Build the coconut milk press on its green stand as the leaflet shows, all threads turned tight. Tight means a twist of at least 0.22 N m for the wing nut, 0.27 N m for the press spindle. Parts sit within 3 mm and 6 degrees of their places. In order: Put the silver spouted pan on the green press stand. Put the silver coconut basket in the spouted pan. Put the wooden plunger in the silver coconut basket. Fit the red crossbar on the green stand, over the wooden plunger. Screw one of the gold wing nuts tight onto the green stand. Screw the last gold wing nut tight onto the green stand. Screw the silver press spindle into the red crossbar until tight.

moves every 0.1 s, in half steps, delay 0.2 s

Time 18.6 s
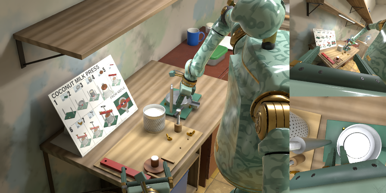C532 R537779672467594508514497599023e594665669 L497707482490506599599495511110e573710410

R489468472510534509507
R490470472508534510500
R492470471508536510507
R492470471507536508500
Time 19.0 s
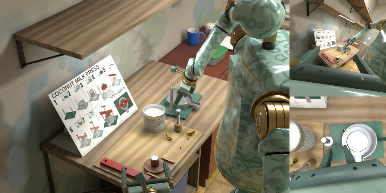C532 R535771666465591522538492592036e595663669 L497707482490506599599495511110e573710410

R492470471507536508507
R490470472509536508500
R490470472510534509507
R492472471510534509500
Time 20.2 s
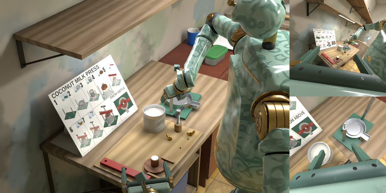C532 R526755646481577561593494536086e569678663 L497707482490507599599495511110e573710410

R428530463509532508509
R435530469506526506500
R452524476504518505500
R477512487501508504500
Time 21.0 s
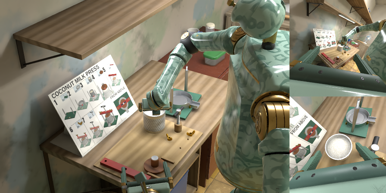C532 R508762636496571571600500506110e547689649 L497707482490507599599495511110e573710410

R500538525
R501544529
R500540525
R499538522
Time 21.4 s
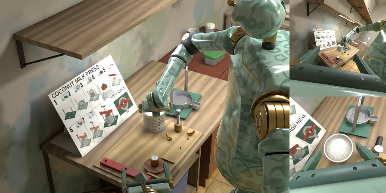C532 R508767639496571571600500506110e548691649 L497707482489506599599495511110e573710410

R498532518500500500460
R501516510500500500460
R501502504501500502460
R501500502500500500490
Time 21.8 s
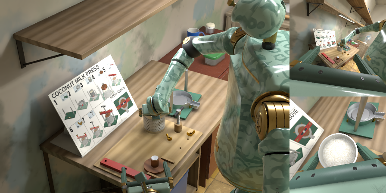C532 R508775644496570571600499506100e549693648 L497707482490506599599495511110e573710410

R501500502498500501490
R501500502500500500490
R500500500500500500500
R500500500
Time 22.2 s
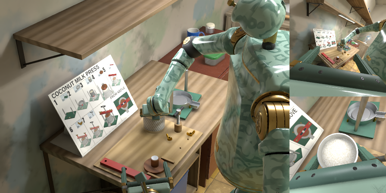C532 R508775644496570571600499506100e549693648 L497707482490506599599495511110e573710410

hold
hold
R500476500
R500448500498496501500
R498418501501492502500
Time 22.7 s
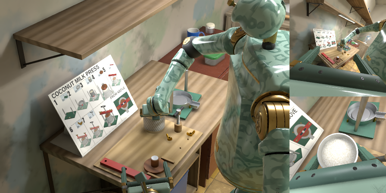C532 R508773644496571571600499506100e550693649 L497707482490506599599495511110e573710410

R500400500503488501500
R501394502502484499500
R503396509502482499500
R513404525503480501500
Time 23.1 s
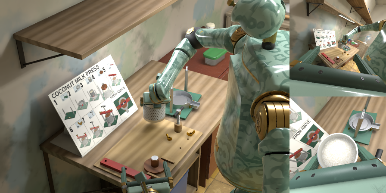C532 R508754644489571570599500515100e554683656 L497707482490506599599495511110e573710410

R525412542501478502500
R536424556501478502500
R543436566502480499500
R547448571502482499500
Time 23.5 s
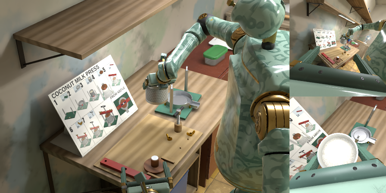C532 R513736652478571567595500531100e571672665 L497707482490506599599495511110e573710410

R550456574503482501500
R553464575503482501500
R553470577500480500500e626454487
R553486577500478500500
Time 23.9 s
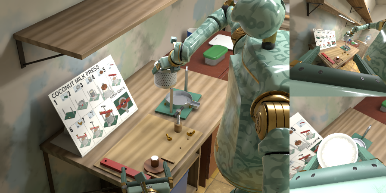C532 R523726668469570564590500544100e597660668 L497707482490506599599495511110e573710410

R553508575502476499500
R544540563502476499500
R533568548500476500500
R522586533500478500500e496516501
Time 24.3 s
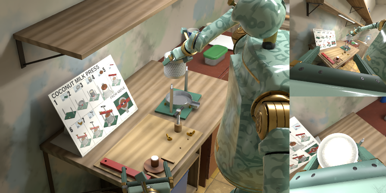C532 R534729684458570557580500560100e618652664 L497706482490506599599495511110e573710410

R515594518500482500500e478530510
R512596511500484500500e467536513
R510594509499486498500
R506578506499490498500
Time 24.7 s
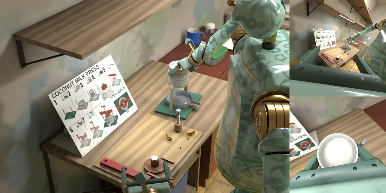C532 R537749690449570550570500571100e614657665 L497706482490507599599495511110e573710410

R504556501501494497500
R503528497
R501506497500500500500
R502498499
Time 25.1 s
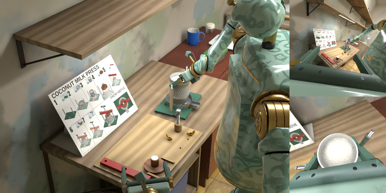C532 R538762690447570547566499575100e606662667 L497707482490507599599495511110e573710410

hold
hold
R498512501e475504506
R498528501502500499500e454510509
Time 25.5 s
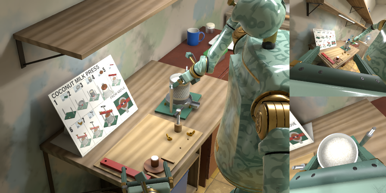C532 R538762690447570547566500575100e606662667 L497707482490507599599495511110e573710410

R499532498e456510508
R501528497
R502524499
R501522497
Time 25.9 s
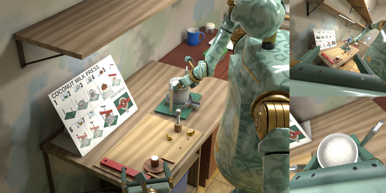C532 R538768691447570548566499575100e597664668 L497707482490507599599495511110e573710410

R501512497
hold
R502500499
hold
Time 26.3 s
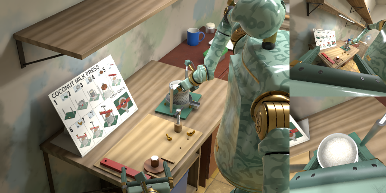C532 R538772690447570548566499575100e594666668 L497707482490507599599495511110e573710410

R502502499499500498510
hold
hold
hold
hold
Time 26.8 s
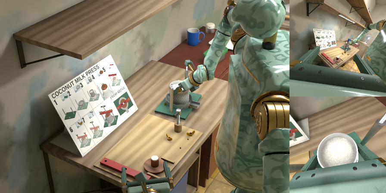C532 R538772690447570548566499575110e594666668 L497707482490506599599495511110e573710410

hold
R511476490
R525448479e548462499 Le502500499
R533426468
R535418454501496502496
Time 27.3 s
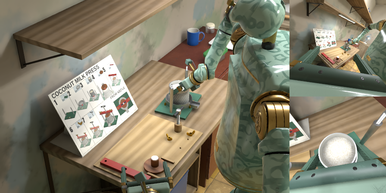C532 R540767688448571548566499575110e599662668 L497707482490507599599495511110e573710410

R519430432501488502500
R502450411501482502494
R481476399501476502500
R468498393499472503494
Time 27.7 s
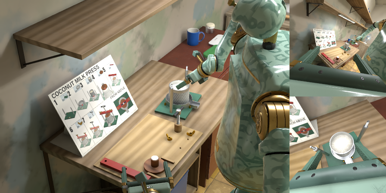C532 R545752674444570544561498579100e610652666 L497707482490506599599495511110e573710410

R463508390499470504500
R461510391499470504494
R461510391499470503500
R464510392501470502494
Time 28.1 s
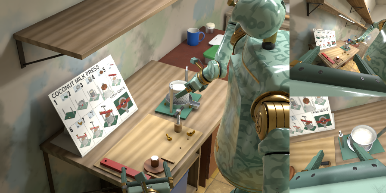C532 R537753651434569531542500591088e602659668 L497707482490507599599495511110e573710410

R464510392499470503500
R464510392499470503495
R465510391499470503500e429554490
R465512391499470504494
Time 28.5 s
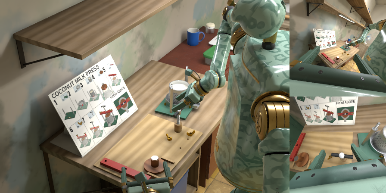C532 R529755627428568515521500598077e589670668 L497707482490507599599495511110e573710410

R464514394501470504500
R466520393501470502494
R467528395499470503500
R470536398499470503494e425552458
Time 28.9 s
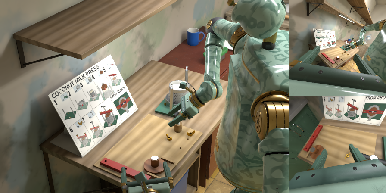C532 R521759603425566499499500600065e573683663 L497707482490507599599495511110e573710410

R471544402499470503500
R472550410501470502497
R480546427501476502500
R486534446500482500500
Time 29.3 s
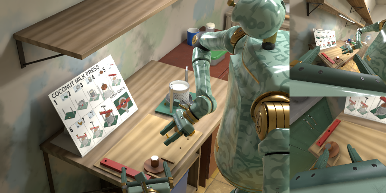C532 R514769582426565482476500597056e557694653 L497707482490507599599495511110e573710410

R492518471500490500500
hold
hold
hold
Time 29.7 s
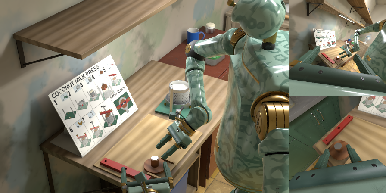C532 R512774574427564476468499595056e553698648 L497707482490507599599495511110e573710410

hold
hold
R486514496
R474530492
R473536490
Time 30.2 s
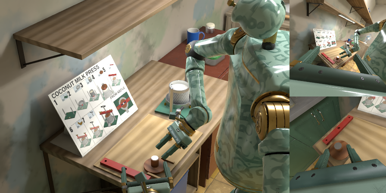C532 R512774574427564476468499595056e552698647 L497707482490506599599495511110e573710410

R477534493e482510477
R481530494
R484526495500500500460
R491516497500500500460
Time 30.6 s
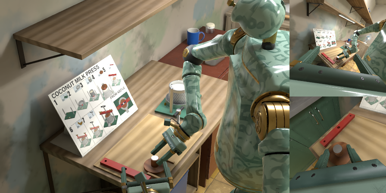C532 R506781573427564476468499595056e548701642 L497706482489506599599495511110e573710410

R497504499499500498460
R502498499499500498490
R502500499500500500490
R501500502500500500490
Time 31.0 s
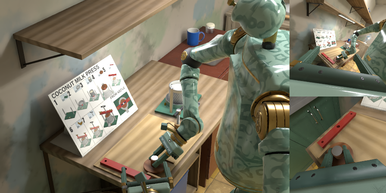C532 R504784572427564476468500595031e548702641 L497707482490506599599495511110e573710410

hold
hold
hold
R503476503
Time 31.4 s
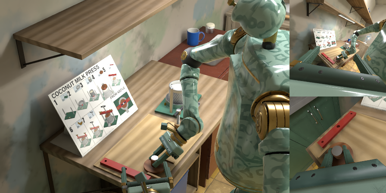C532 R504784572427564476468500595031e548702641 L497707482490506599599495511110e573710410

R512454511500502500500
R535458535500508500500
R560474558499514503500
R572484571499516503500
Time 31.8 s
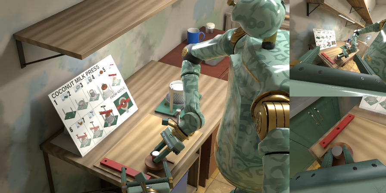C532 R507777576427565478471500596031e551699646 L497707482490506599599495511110e573710410

R576486574500516500500e562480545
R574486574500516500500e560476541
R573486572500516500500e563474538
R574486574500518500500e565470535
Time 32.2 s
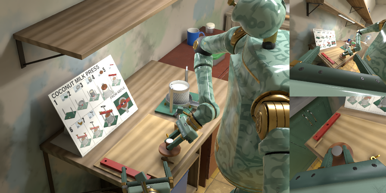C532 R524774591425564486482500598031e565694656 L497707482490506599599495511110e573710410

R572488577500518500500e560468528
R569488578501520502500e564466527
R564490582500522500500e565464523
R556492591500526500500
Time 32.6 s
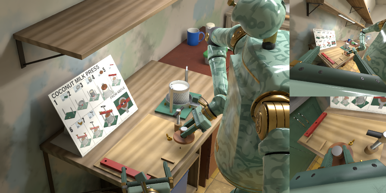C532 R539771608423564497496500600031e579687663 L497706482490506599599495511110e573710410

R545494597500530500500
R531496597502534499500
R521494599502536499500
R517484595500536500500
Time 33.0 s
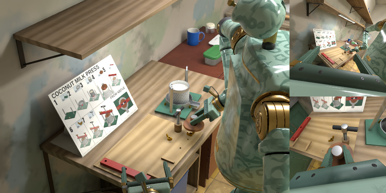C532 R549770628425564513518500598031e589678667 L497706482490506599599495511110e573710410

R515474594500536500500
R515462594500536500500
R514452592500536500500
R508448586500536500500
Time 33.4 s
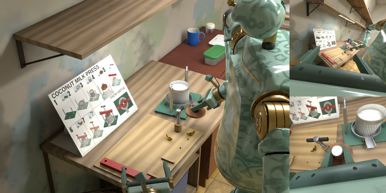C532 R553764649431564533543501590031e595667668 L497707482490506599599495511110e573710410

R500448580503536501500
R484458571502536499500
R470468563500534500500
R465472558500534500500e514492497
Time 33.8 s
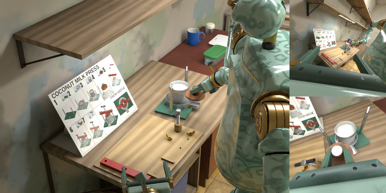C532 R553754667442564551566500575031e602655668 L497707482490506599599495511110e573710410

R466476556500532500500
R476494542500524500500
R487512525500516500500
R493512511
